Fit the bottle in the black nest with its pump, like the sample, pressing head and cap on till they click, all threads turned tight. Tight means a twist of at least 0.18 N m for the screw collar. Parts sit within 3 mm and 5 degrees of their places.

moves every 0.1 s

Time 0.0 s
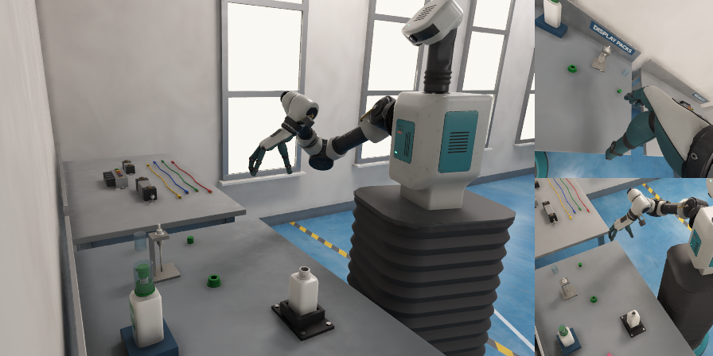C516 R505577536500600500402500478096t515488623i521606624m504606625r487607622l472604602e554576599

R501498498
hold
Ri501500500r500489501l500498501
R500499499i502500500m501500500r500458494l502476507
Rm502500500r502436467l506446496
Rm502500500r503448447l507439468
Ri501500500r502476456l504462454
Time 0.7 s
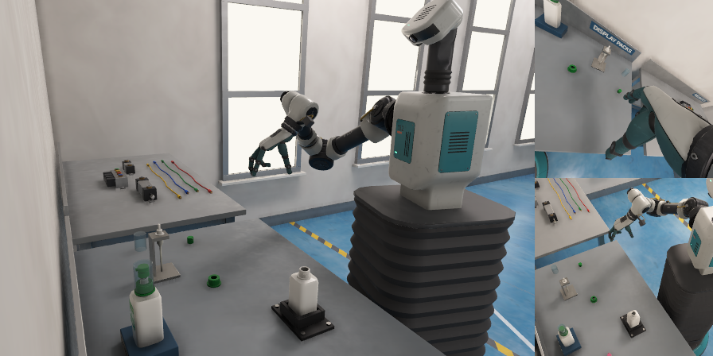C516 R504577536500600500402500478096t515488623i523606624m506606625r489543592l477551598e554576599

Rl502488463
Rl500500483
Rr500501495l501500494
Rr500501496 B500501503
B498502511
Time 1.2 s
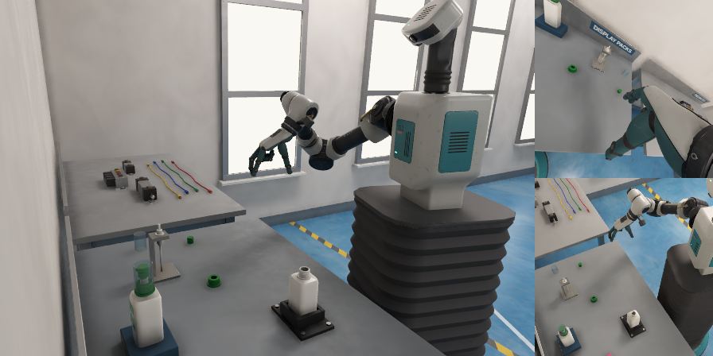C516 R504577536500600500402500478096t515488623i524605624m506606625r490540567l479539560e554576599

B496504521
B494507532
B493509541
B491511551
B489512559
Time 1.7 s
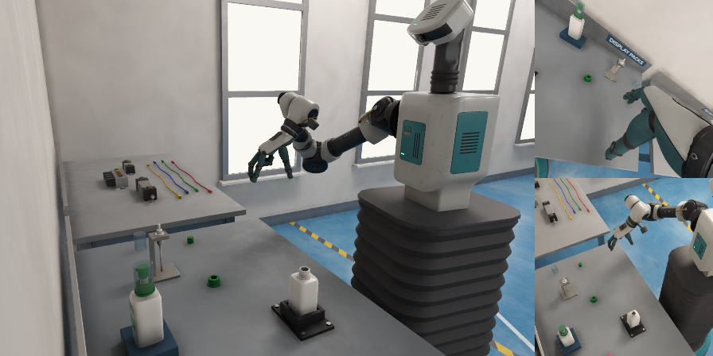C516 R505577518500600500406500465096t515488623i524605624m506606625r490540567l479539560e545576587

B488513564
B488514569
B487515575
B486516577
B485517579
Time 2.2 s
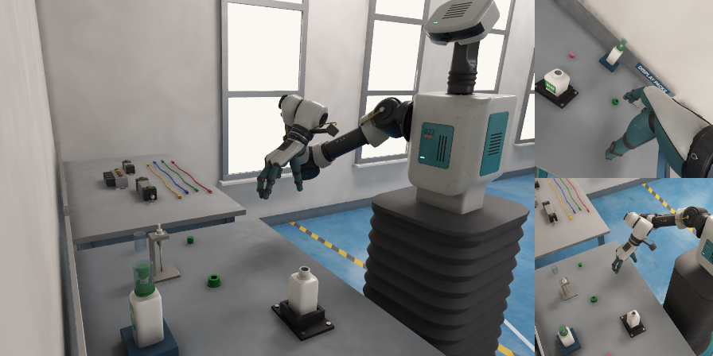C516 R513577483500600500419500441096t515488623i524605624m506606625r490540567l479539560e533576561

B485516579
B486515575
B487515573
B488514568
B489513561
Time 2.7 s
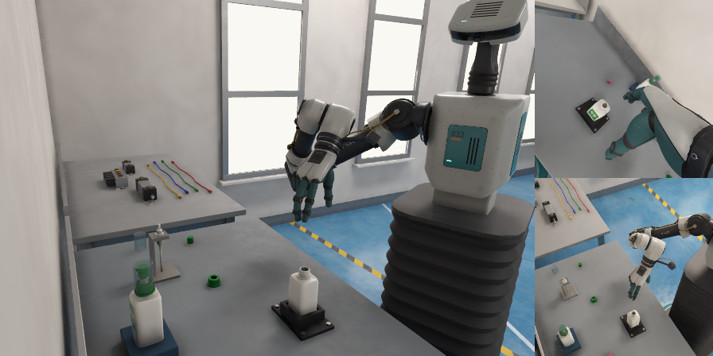C516 R531577450500600500439500421096t515488623i524605624m506606625r490540567l479539560e529576530

B490512555
B491510547
B493508538
B495505527
B497503517
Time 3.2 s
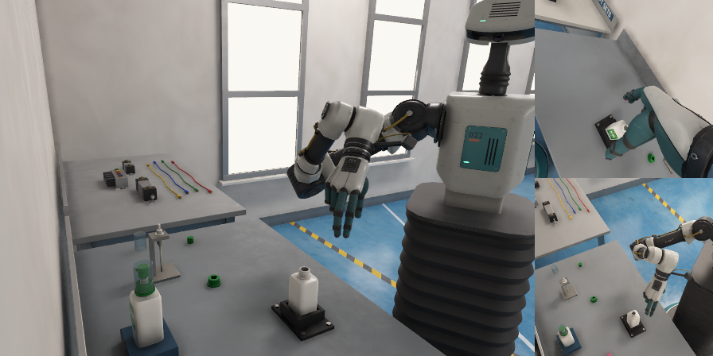C516 R546577435500600500452500412096t515488623i524605624m506606625r490540567l479539560e531576513

hold
hold
hold
hold
hold
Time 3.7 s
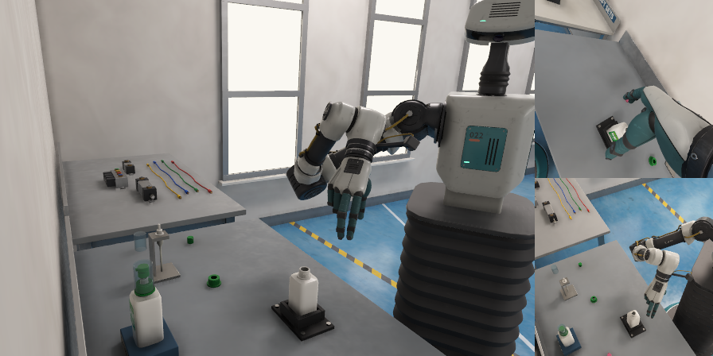C516 R547577433500600500454500411096t515488623i524605624m506606625r490540567l479539560e531576512

R505497493497500493500t500511501i500485501m500488500
R507496487495500485500
R508494483492501479500t500513501i500487500m500488500
R508490480491502475500t500512500i500490500m500488500
R506485479490504473500t500513500i500488500m500488500
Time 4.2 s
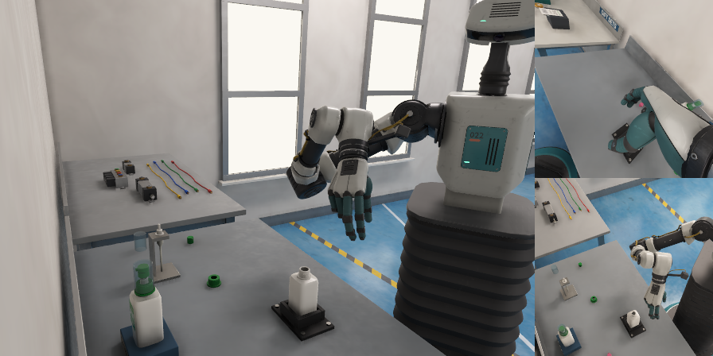C516 R551575427527596492454505412072t515502624i524588625m506591625r490540567l479539560e531575512

R504481479489505471500t500512500i500488500m500488500
R501474478487507469500t500511500i500488500m500488500
R496469479486509467500t500511500i500490500m500488500
R489463479486511466500t500510500i500495500m500490500
R482460481486512465500t500504500i500496500m500495500
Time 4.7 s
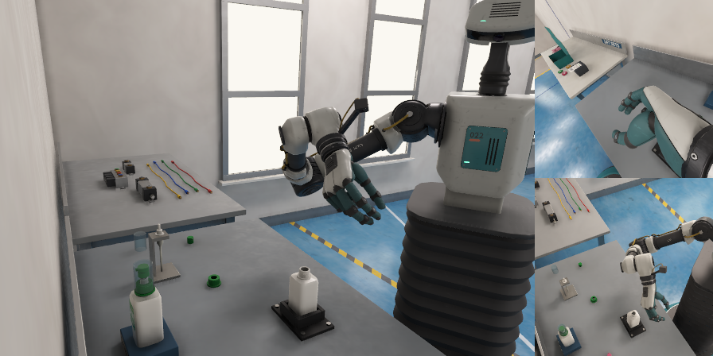C516 R553563416567569472449515415039t515519624i524571626m506574625r490540567l479539560e530574514

R475456483486513464500t500503500m500497500
R469455486486513465500t500503499i500497499m500497499r500500499
R462455489486514466500t501517496i499491498m500491497r500500497l500500498
R457456492486514467500t500505499i500498499m500497499r500500499l500501500
R454459497486514468500t500498501i500503501m500502501l500500501
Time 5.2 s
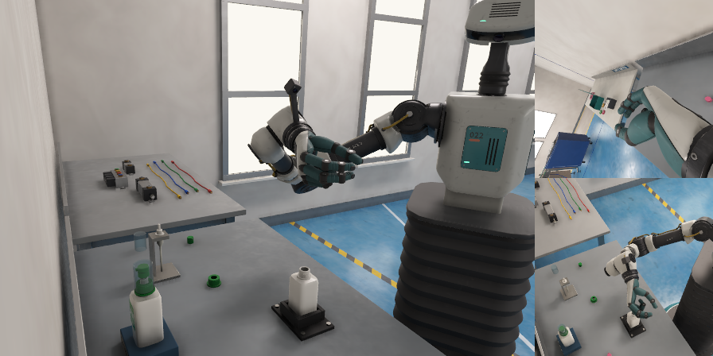C516 R537539407583511445445532423019t516531623i523564624m506565624r490540565l479539558e529572515

R451461500486514469500r500500501
R447464504487513470500
R444466508487513470500
R443471511487513472500
R443475514487513473500
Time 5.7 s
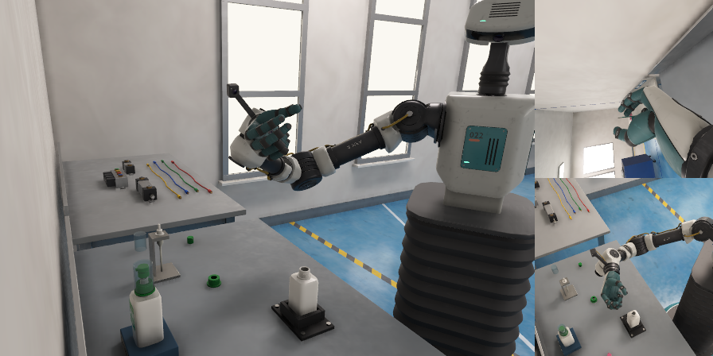C516 R509519407559457432449546427029t515525624i523569626m506569625r490540566l479539560e528570516

R444478517487512474500
R443481520487512474500
R444485523487512474500
R447489524488511476500
R446492527487511476500
